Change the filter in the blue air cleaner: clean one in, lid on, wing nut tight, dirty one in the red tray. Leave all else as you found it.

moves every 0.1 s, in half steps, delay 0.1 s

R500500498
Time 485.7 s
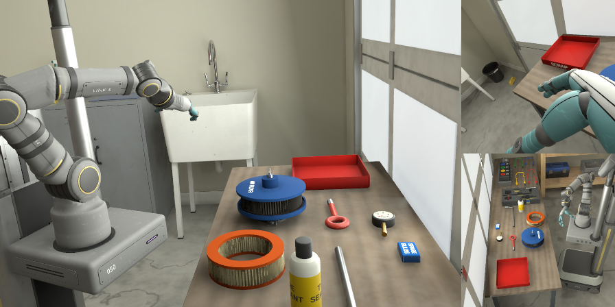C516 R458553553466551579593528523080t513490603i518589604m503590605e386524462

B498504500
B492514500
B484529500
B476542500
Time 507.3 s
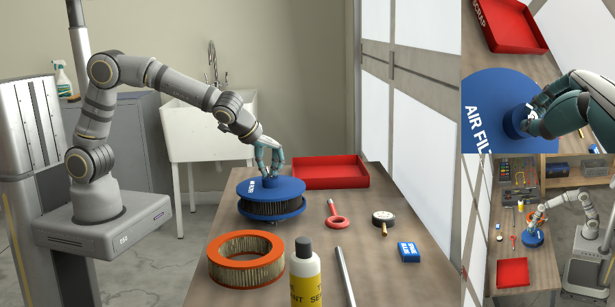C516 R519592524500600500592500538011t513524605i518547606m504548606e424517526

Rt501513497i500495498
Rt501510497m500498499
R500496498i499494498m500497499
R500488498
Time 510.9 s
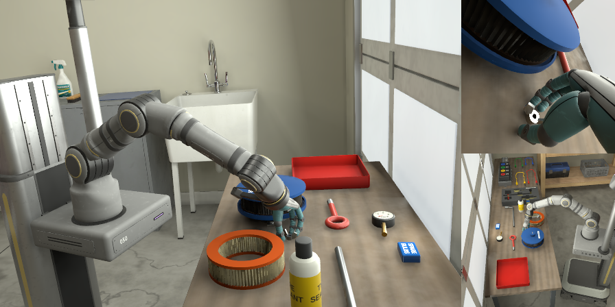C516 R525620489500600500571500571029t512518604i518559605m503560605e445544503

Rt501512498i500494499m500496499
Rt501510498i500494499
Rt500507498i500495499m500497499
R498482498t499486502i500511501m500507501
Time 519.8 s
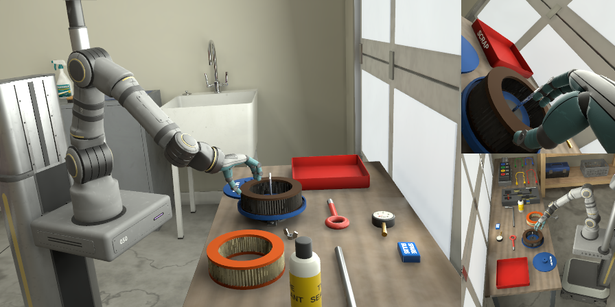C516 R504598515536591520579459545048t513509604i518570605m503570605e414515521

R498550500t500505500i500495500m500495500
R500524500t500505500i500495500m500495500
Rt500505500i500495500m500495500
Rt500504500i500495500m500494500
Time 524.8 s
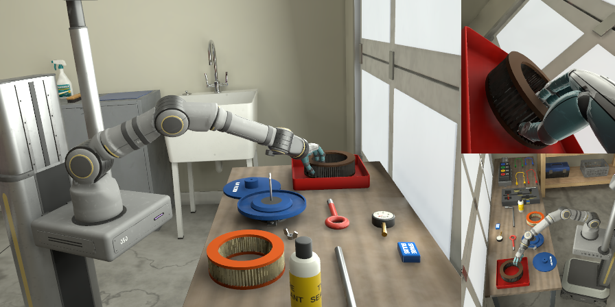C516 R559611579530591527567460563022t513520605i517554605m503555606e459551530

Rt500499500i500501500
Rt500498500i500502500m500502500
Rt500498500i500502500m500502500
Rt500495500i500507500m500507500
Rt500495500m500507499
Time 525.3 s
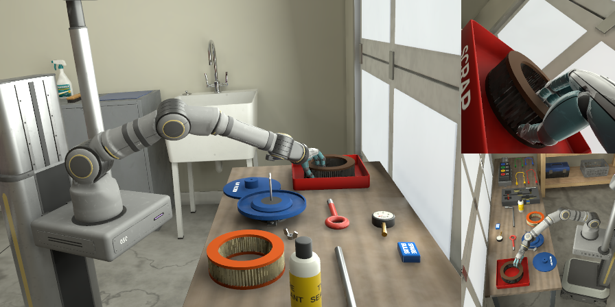C516 R559614579530591527566459563027t513517605i517557605m503557606e459553529

Rt500498500
hold
Rt500501500
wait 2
R500462498t500496500i500505500m500504500
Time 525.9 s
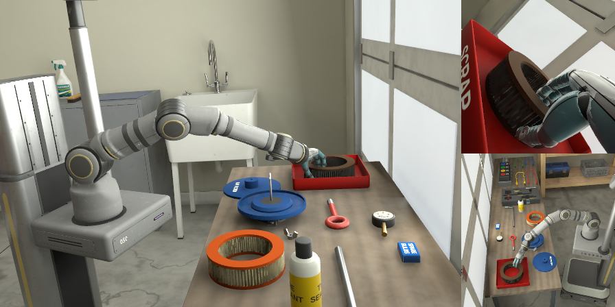C516 R559614579530591527566459563037t513515605i517563605m503564605e459553529

R498422498
R495376491
R487354482
R469354455500506500500t500498500i500502500m500502500
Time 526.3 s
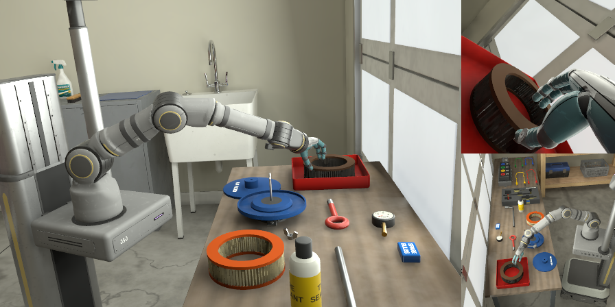C516 R559602579530591527566459563044t513511605i517568605m503568605e457548530

R447370425500514500500t500498500
R425406393500522500500e402392467
R412442373502526500500
R404472362502528500500
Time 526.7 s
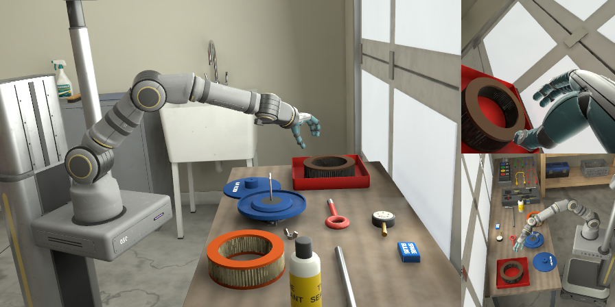C516 R551582567532591525571459558047t513509605i517570605m503570605e447533528

R401490355500528500500
R399498355500528500500
R399502355500528502500
R399502355500528502500
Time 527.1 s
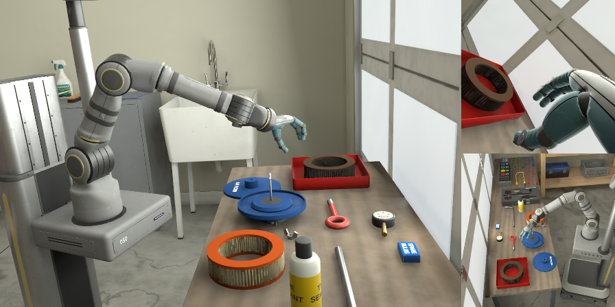C516 R536580545537591521578458546048t513509605i517570605m503570605e429521522

R399502353500528502500
R399502353500528500500
R399502353500528500500
R399502353500528500500
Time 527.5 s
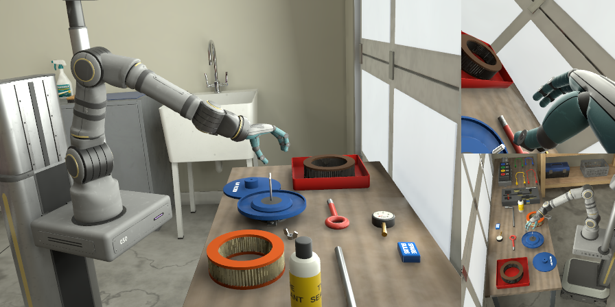C516 R521580522539591515585458533048t513509605i517570605m503570605e416515524

R401500355500528500500
R401500355500528500500
R401500355500528500500
R401500355500528500500
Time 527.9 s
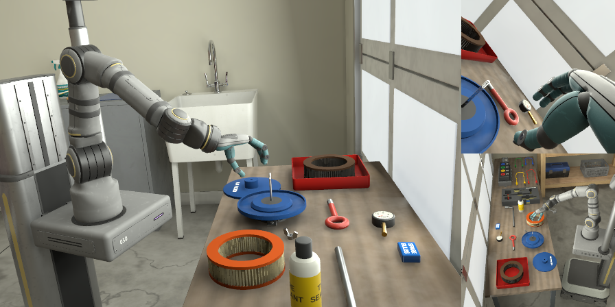C516 R505580500541591509588458520048t513509605i517570605m503570605e408513527

R401502355500528500500
R403506357500528500500
R404518360500528500500
R416550376500524502500
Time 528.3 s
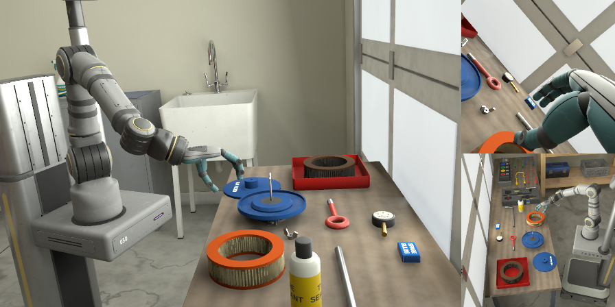C516 R490580477543590503590457506048t513509605i517570605m503570605e405512526

R429580396500520502500
R454598432
R474596461
R490568484
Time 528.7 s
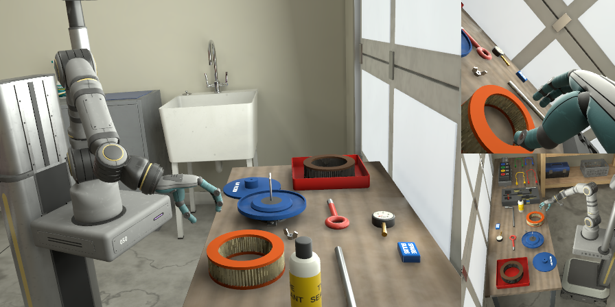C516 R479592461542591499591458497048t513509605i517570605m503570605e407514517

hold
hold
hold
hold
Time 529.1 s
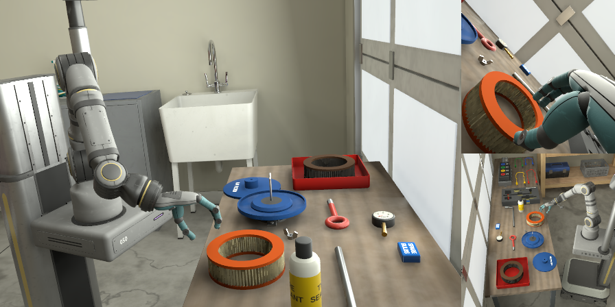C516 R478599460542591498591458497048t513509605i517570605m503570605e409516512

R514522500
R524544500500500502500
R526566500
R520574499
R510568500
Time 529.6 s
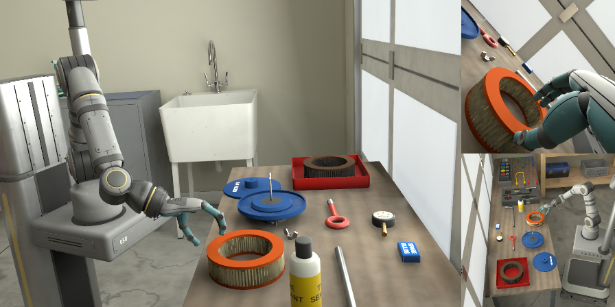C516 R481604460542591498591458497048t513509605i517570605m503570605e411518509

R504558501
R502536500
hold
hold
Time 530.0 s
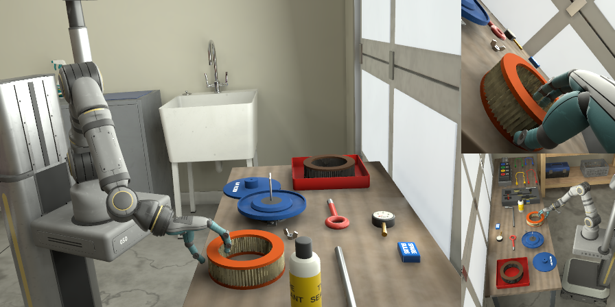C516 R482614460541591498591459497048t513509605i517570605m503570605e414522502

Rt500503500i500498500m501497500
Rt500505500i500495500m501495500
Rt500505500m500495500
Rt500505500i500495500m500495500
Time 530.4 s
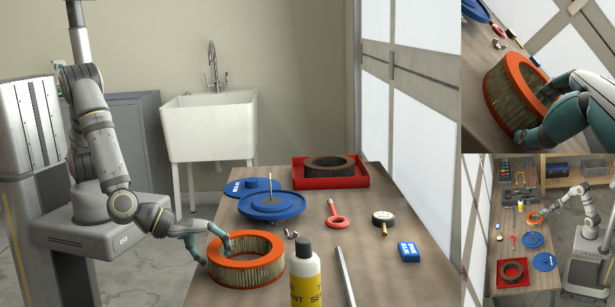C516 R482614460541591498591459497044t513511605i517568605m504567605e414522502

Rt500504500i500495500m500495500
Rt500504500i500495500m500495500
Rt500504500i500495500m500495500
Rt500501500i500494500m500495500
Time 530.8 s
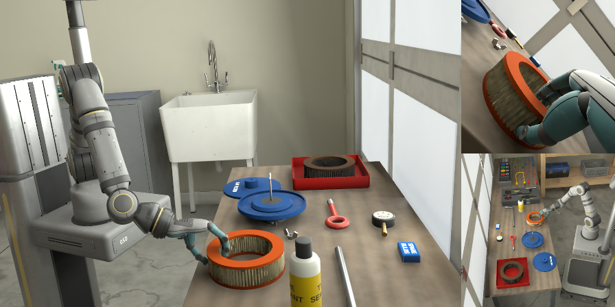C516 R482614460541591498591459497033t513516605i517561605m504561605e414522502

Rt500499500i500494500m500495500
Ri500494500m500495500
Ri500494500m500495500
Ri500494500m500495500
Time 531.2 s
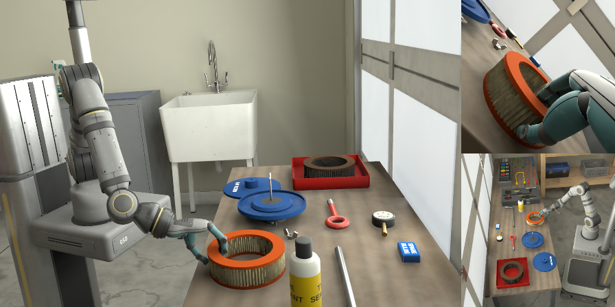C516 R482614460541591498591459497026t513516605i517555606m504555605e414522502

Rt500504499i500498499m500499499
Rt501510498i500496498m500499499
Rt501515497i500494497m500498498
Rt501516497i500492497m500496498
Ri500491497
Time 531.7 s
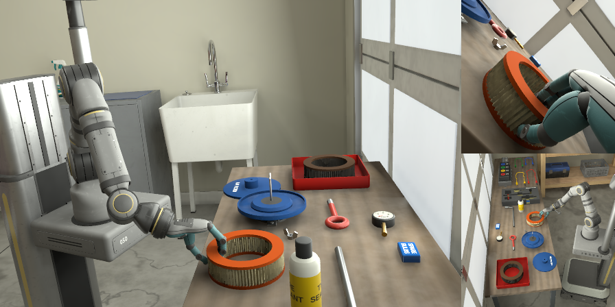C516 R482614460541591498591459497022t513518604i517552605m504553605e414522502

Rt501514497m500495498
hold
hold
R500468500
R500432500
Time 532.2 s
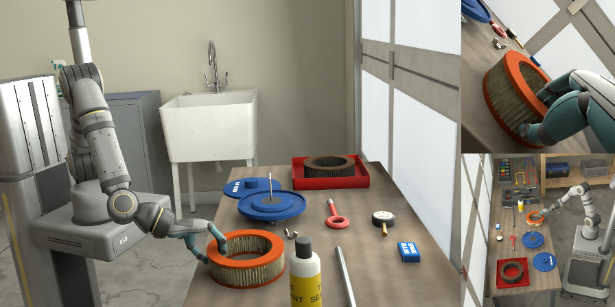C516 R482614460541591498591459497022t513519604i518552605m503553605e414522502

R500390502
R501364506
R509354522
R516356541500496500500
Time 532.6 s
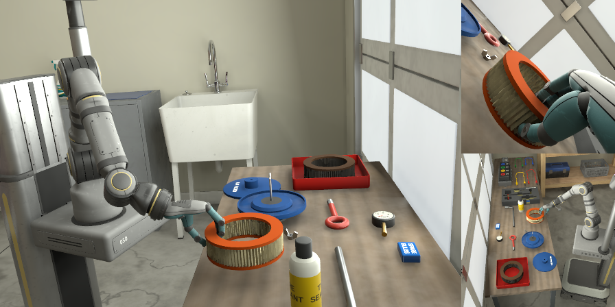C516 R482601460541591498591459497022t513519604i518552605m503553605e410518510

R529378573500482500500
R541406601500466500500
R552442623502456498500
R556470636502454498500
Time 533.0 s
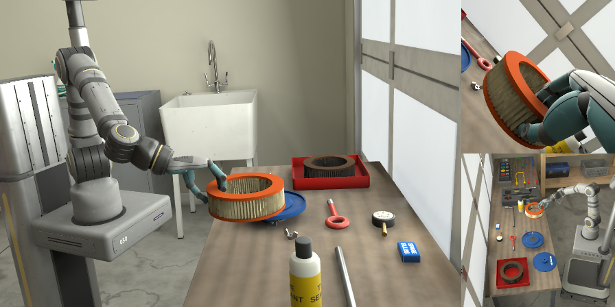C516 R486581470541591500591459503021t513519604i518552605m503553605e405513524

R557490642502454498500
R557498642500456500500
R557502640500458500500
R554504632500460500500
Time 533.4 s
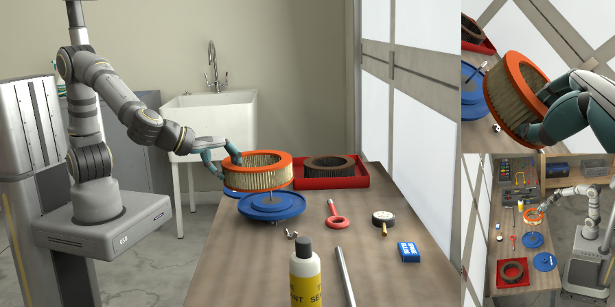C516 R495577492539591511588459525021t513519604i518552605m503553605e405512528

R545502614500466498500
R535502588502474498500
R522500556502484498500
hold
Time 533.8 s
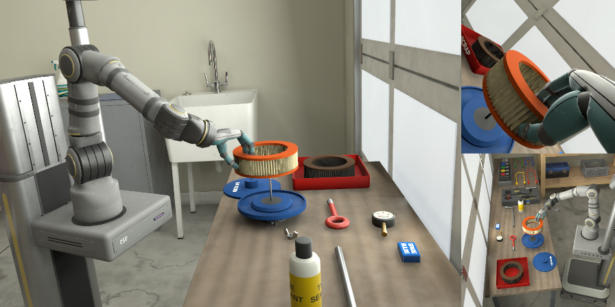C516 R502578511536591518581459542021t513519604i518552605m503553605e407512529

hold
hold
hold
R500498498
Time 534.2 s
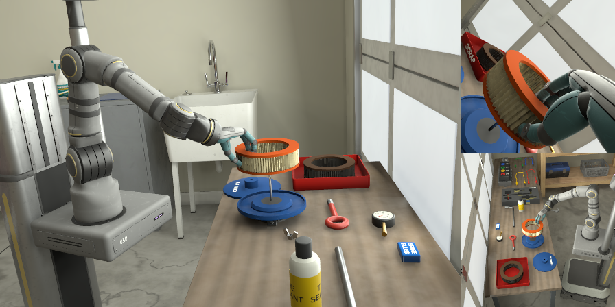C516 R504578515536591520579459545021t513519604i518552605m503553605e408512529

R500514498
R503540496
R503574496
R503602496
R502612498
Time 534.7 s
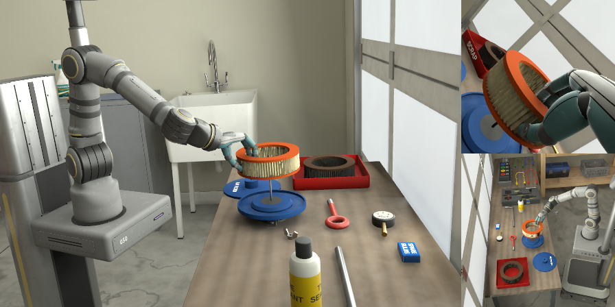C516 R504583515536591520579459545021t513519604i518552605m503553605e409513526

R500606498
R500590498
R498570498
R498550498t501507499i499495499m500498499
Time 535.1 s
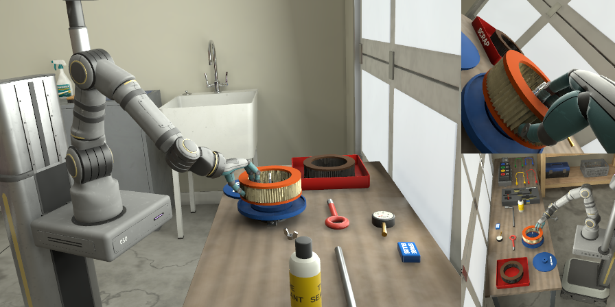C516 R504600515536591520579459545021t513519604i518552605m503553605e416516519

Rt500499500i500499500m500499500
Ri500501500m500501500
Rt500499500i500502500m500502500
R500500500t500498500i500502500m500502500
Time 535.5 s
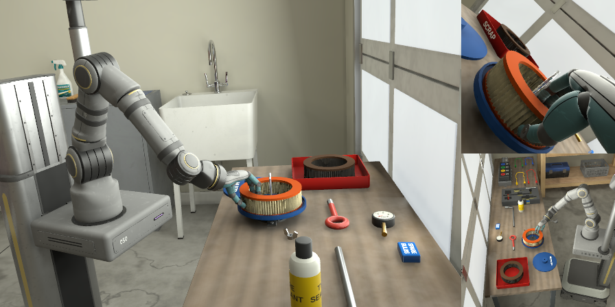C516 R504606514536591520579459545025t513517604i518554606m503555605e419518515

Rt500497500i500502500m500503500
Rt500495500i500509500m500508500
Rt500497500
Rt501500500
Rt500502500
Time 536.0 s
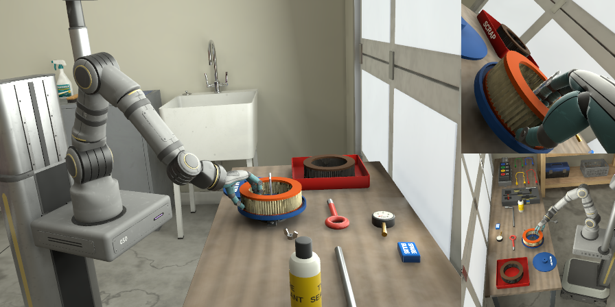C516 R504606515536591520579458545037t512513604i518562606m503563605e419518515

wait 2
R500466498
R500432500t500498500i500503500m500503500
R500390512498500500500t500492500i500508500m500508500
R501374531496496499500t500489500i500511500m500511500
